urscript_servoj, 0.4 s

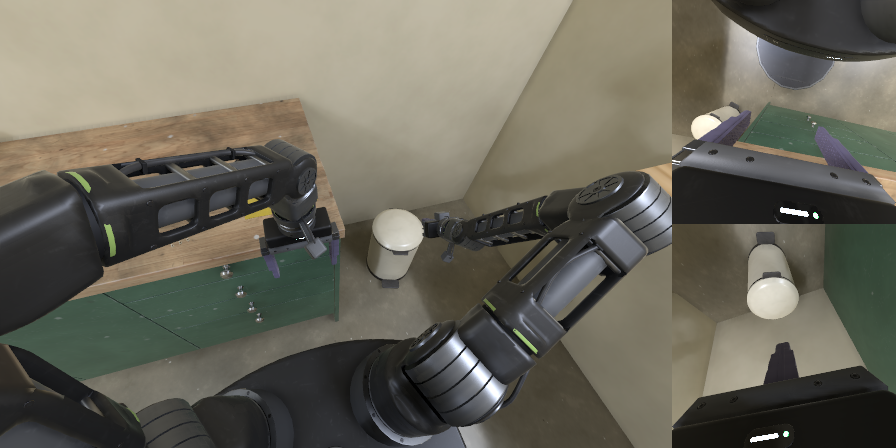R joints 64 37 20 118 -26 -20 -27, 508 -464 718, 68 -7 -73, 10 99 0, 0. L joints -55 15 -10 118 -12 63 51, 325 -30 974, -2 0 -100, 1 100 0, 110. Torso joints 510. Camera 41 -21 1508, 56 -15 -82, -26 -97 0
servoj([1.1246, 0.6533, 0.3552, 2.0620, -0.4473, -0.3517, -0.4784]) # right
rq_move(255) # right
servoj([-0.9524, 0.2595, -0.1769, 2.0523, -0.2059, 1.1071, 0.8892]) # left
rq_move(0) # left
set_torso([0.510])

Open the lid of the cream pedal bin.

servoj([1.1254, 0.6342, 0.3604, 2.0701, -0.4474, -0.3430, -0.4696]) # right
rq_move(254) # right
servoj([-0.9620, 0.2540, -0.1826, 2.0405, -0.2023, 1.1251, 0.8877]) # left
set_torso([0.471])
